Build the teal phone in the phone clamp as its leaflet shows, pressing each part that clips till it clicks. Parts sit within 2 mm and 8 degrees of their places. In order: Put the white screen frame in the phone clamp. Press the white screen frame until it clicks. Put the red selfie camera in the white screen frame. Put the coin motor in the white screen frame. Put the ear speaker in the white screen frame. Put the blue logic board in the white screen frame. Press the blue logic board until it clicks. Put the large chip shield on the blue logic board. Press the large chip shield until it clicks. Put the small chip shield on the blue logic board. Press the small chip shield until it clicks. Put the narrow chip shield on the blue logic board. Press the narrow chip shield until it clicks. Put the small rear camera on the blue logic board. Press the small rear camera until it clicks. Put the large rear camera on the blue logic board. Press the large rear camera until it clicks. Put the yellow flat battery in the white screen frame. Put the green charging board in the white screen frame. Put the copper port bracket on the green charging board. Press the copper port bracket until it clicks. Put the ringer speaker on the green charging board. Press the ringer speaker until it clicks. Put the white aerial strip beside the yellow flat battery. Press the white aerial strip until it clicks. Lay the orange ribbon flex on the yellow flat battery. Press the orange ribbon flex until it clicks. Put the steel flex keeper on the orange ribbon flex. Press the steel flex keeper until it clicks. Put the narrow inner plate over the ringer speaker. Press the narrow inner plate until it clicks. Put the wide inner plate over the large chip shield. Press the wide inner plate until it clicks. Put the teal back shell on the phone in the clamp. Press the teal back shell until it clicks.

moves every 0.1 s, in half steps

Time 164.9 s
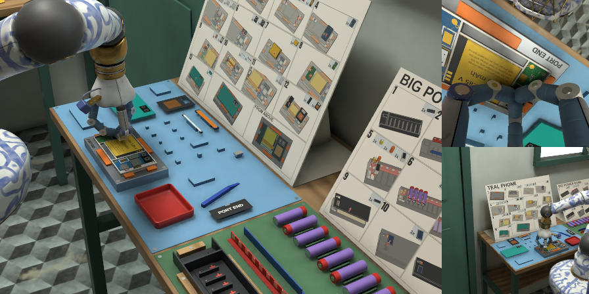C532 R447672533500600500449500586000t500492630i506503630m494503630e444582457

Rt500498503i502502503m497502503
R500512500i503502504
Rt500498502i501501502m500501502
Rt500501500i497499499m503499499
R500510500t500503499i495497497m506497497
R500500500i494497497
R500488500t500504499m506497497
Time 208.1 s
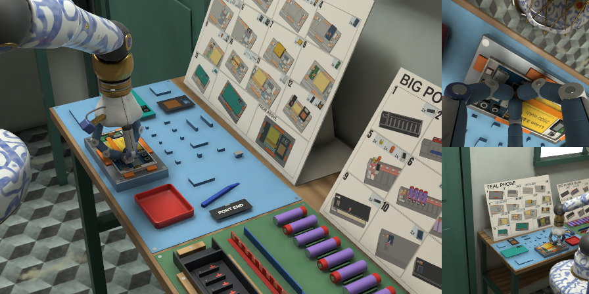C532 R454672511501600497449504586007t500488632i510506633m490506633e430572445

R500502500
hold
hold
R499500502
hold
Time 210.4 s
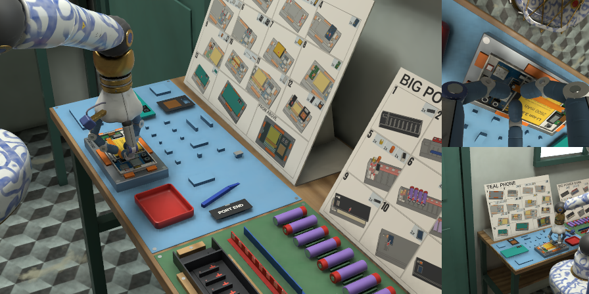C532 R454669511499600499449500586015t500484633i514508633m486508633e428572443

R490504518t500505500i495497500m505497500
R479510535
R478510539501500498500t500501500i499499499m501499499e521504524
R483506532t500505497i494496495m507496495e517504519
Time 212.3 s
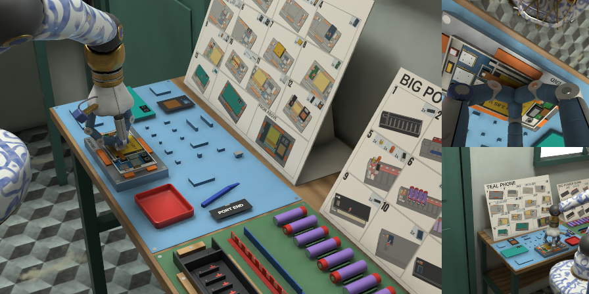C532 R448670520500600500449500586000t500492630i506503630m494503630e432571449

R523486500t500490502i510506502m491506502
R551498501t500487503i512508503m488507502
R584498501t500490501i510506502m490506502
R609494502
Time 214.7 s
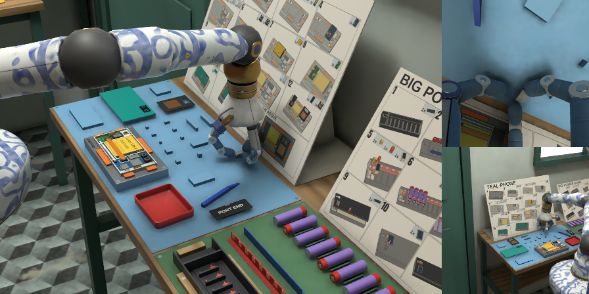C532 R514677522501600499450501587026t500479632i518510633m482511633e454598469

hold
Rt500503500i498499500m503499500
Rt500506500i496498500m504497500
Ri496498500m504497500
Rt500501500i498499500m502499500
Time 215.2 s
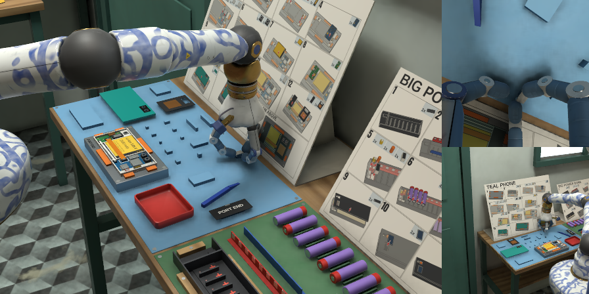C532 R514677522501600500450501587019t500484632i516509633m484509633e454598469

Rt500500499i497498498m503499498
hold
Ri497499498m503499498
hold
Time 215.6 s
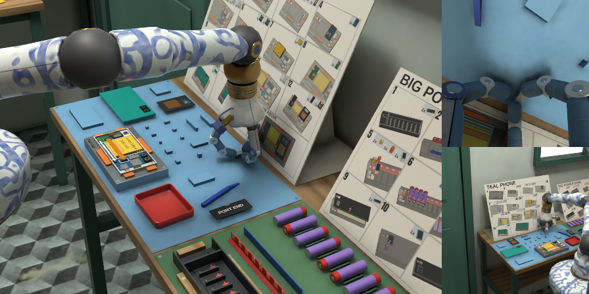C532 R514677522501600500450501587018t500484631i516508633m485508633e454598469

hold
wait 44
R500498500
R500492500
R496482501
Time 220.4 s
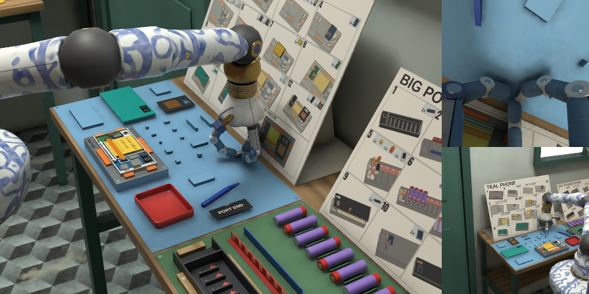C532 R514676522501600499450501587018t500484631i516508633m485508633e454598469

R478468497e486468485
R455458489e475452468
R426466483502502501500
R402482479
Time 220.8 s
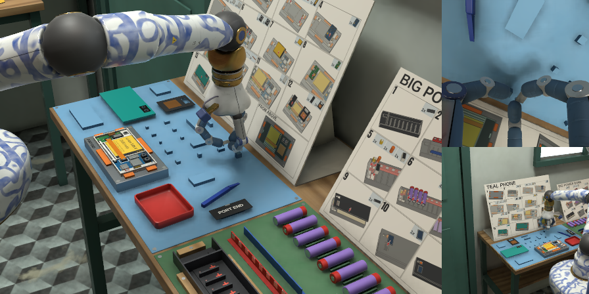C532 R504669520502600500451501587018t500484631i516508633m485508633e449589462

R392492476499502502500
R388496474
R388500474501502503500
R388502474
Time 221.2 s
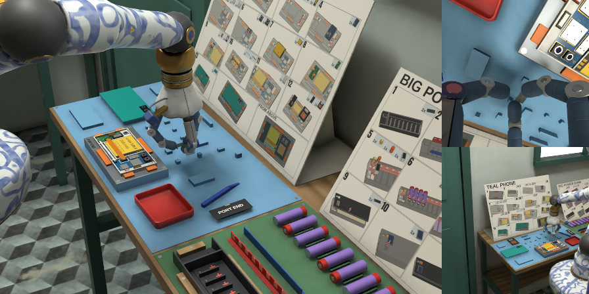C532 R480668514502600500452501588018t500484631i516508633m485508633e438578450

R390506475501502504500
R396508477499502504500
R422504482499502502500
R449498489
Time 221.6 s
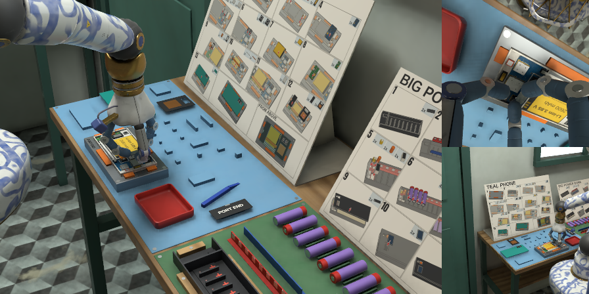C532 R461669509502600500453501588018t500484631i516508633m485508633e427570444

R474498495
hold
R498500499
R498500499499502502500
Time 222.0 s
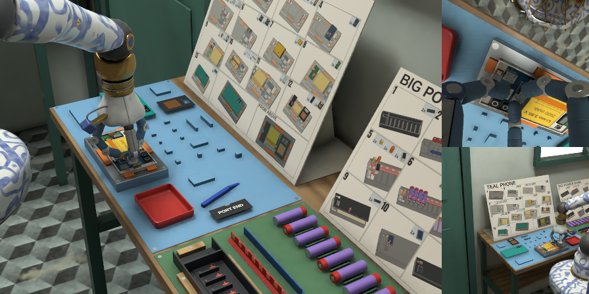C532 R456669508501600500453501588018t500484631i516508633m485508633e425569443

hold
hold
hold
R501508498
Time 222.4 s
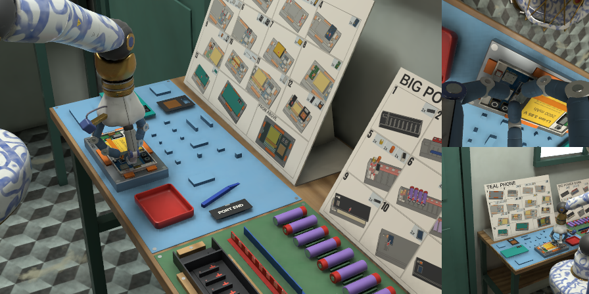C532 R456669508501600500454501589018t500484631i516508633m485508633e425569443

R499514497501502503500
R498512499
R498508499
hold
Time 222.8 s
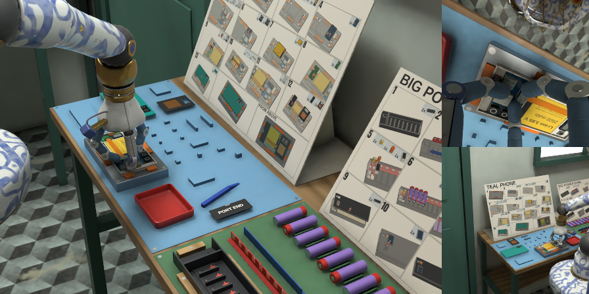C532 R455672508499600500455500589018t500484631i516508632m485508633e426570443

R500502500
Rt500499501i499500499m501500499
Rt500496501i501502500m499502500
R500500500t500495501i503503500m497503500
hold
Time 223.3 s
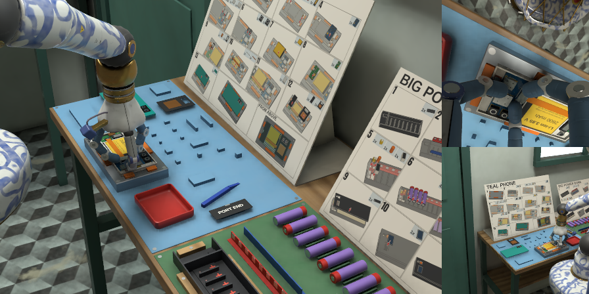C532 R455672508499600500455500589022t500480632i517509632m484509632e427570443

hold
hold
R500496500
R500490500
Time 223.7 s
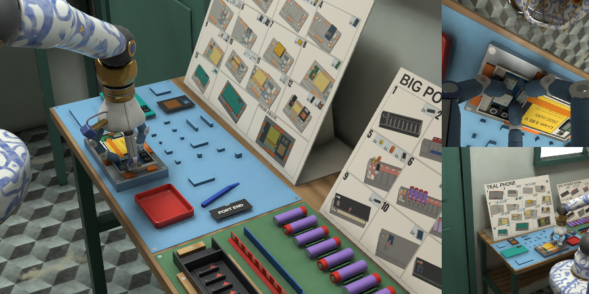C532 R455672508499600500455500589026t500479632i518511632m482511633e426570443

R500486500
R500484500
R500488500
hold
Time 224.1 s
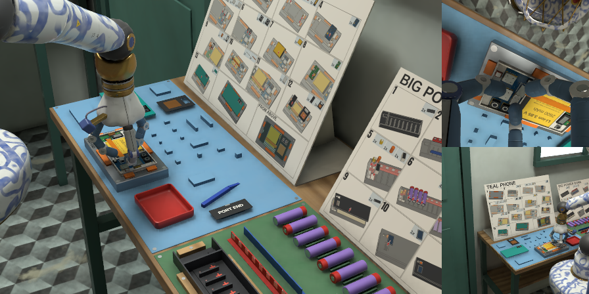C532 R455669508500600500455500589027t500479632i519511632m482511633e425569443

hold
hold
R499502504t500506500i496498500m504497500
R497506508
R495508509i496498500m504498500
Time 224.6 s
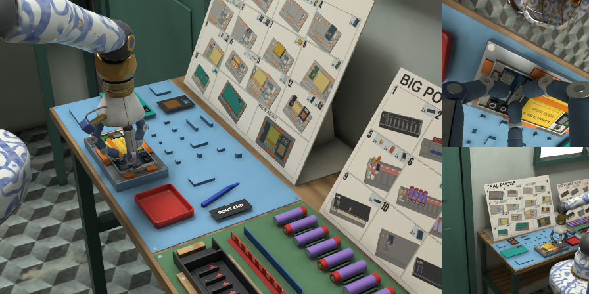C532 R455670509499600500455500589018t500484632i516509632m485508633e426569443

R495506509t500504500i496497500m505498500
R497504508499500497500i496497500m505498500
R498504506t500504500i496497500m504497500
R499502504500500500500t500504500i496498500m503498500
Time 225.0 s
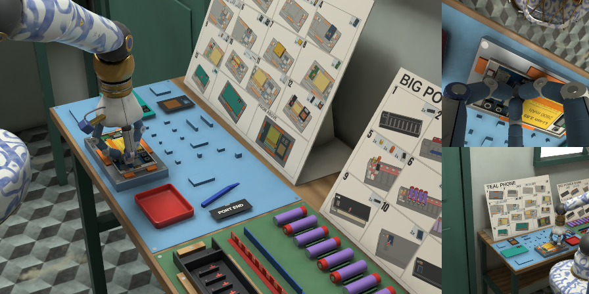C532 R454671510501600500455501589010t500487633i512506633m489506633e427569445

R499502502t500504497i494497496m506496496
R499506502t500501500i498499500m501499500
R497508501t500503498i495497497m505497497
Rt500507496i491495494m509495493
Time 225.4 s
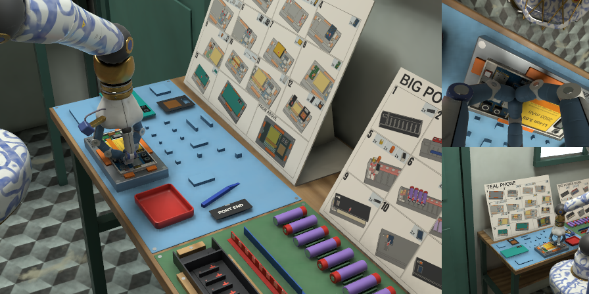C532 R454672511500600500455500589001t500491631i508504631m493504631e428569445

Rt500499501i501501501m499501501
R501500498500490500500t500498502
R500500500500482500500
R502506501500486500500
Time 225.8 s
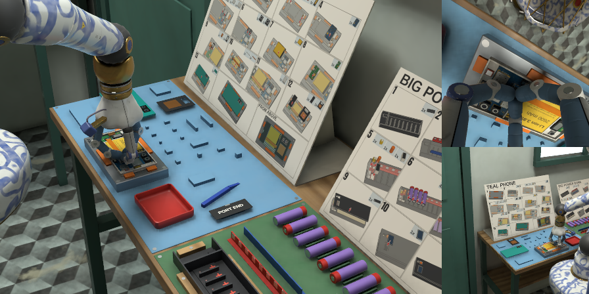C532 R454672511500600500448500585002t500491632i508505631m493504631e428570445

R502510501i501501501
R500514500i501501502m498501502
R500516500t500498502
R500516500t500498503
Rt500499501i500500501m500500501
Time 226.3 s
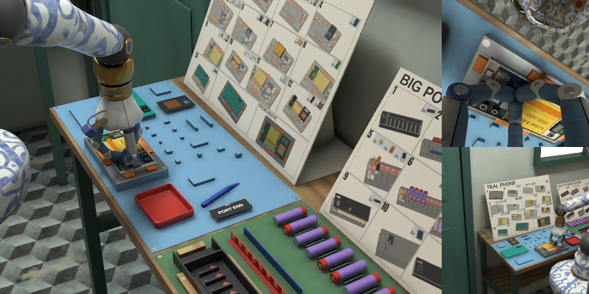C532 R454672511500600500447500585002t500491631i508505631m493504631e428570445

Rt500502499i496498498m504498498
Rt500505497i493496495m507496495
R500512500t500508496i490494493m510494493
R500500500t500508496i488494492m512494492
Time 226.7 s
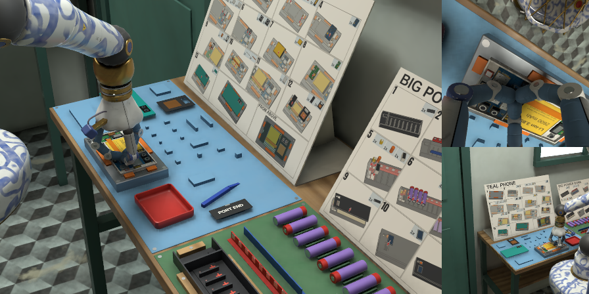C532 R454673511500600500447500585000t500492629i507504629m493502629e428571445

R502486501m511495493
R499478502t500504498i492496495m508497495
R501476498500504500500t500498501i499500500m501501500
R515486488500520500500t500489502i509505502m492507502
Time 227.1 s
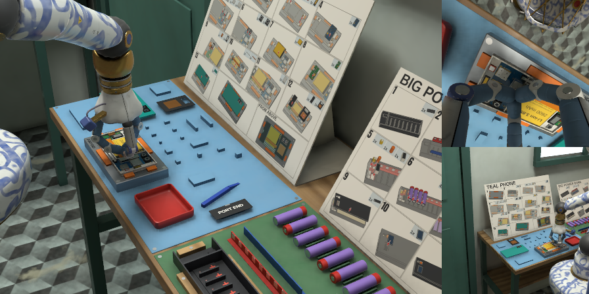C532 R454668510500600500450500586001t500491631i507504631m493503630e426569444

R534498476500538500500t500484502i514508502m486510502
R554500459500554500500t500481502i518510502m482511502e495504490
R569494448500562500500t500486502i513508501m486508501
R577494442500564500500t500492501
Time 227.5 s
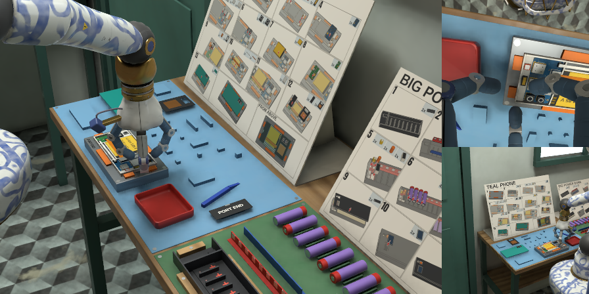C532 R465668502500600500484500599039t500472633i523513632m477514632e425569442

R577496442500564500500t500497500
R578498440500566500500t500499499
R576500439499566497500t500500499
R577502442499566497500i501500500
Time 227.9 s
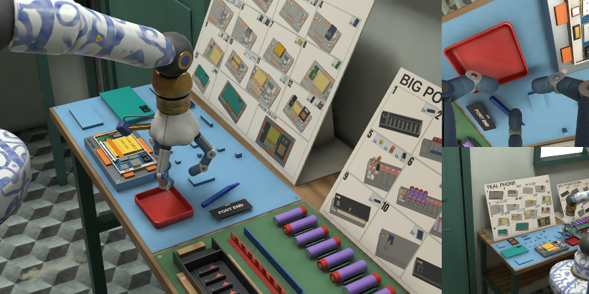C532 R484668488499600501539500592046t500469633i526515633m473516633e426571442

R576504444498564499500
R575506441498566499500
R571510446499564497500
R554522459499554497500
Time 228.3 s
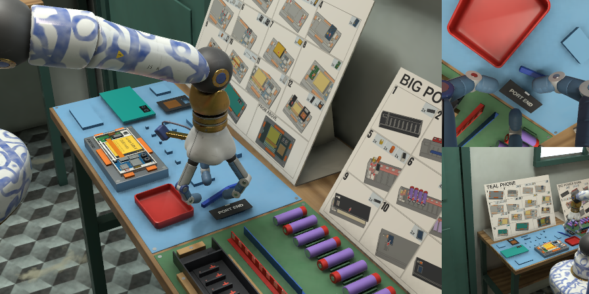C532 R500669476499600501578500563046t500469633i527515633m473516633e432577443

R536532474499544497500
R517522489499526497500
R503508497
hold
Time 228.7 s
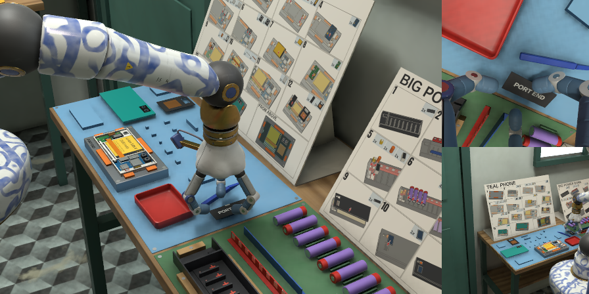C532 R504673474500600500587500550046t500469633i527515633m473516633e435580444

hold
R501508503
R502518505
R502518505
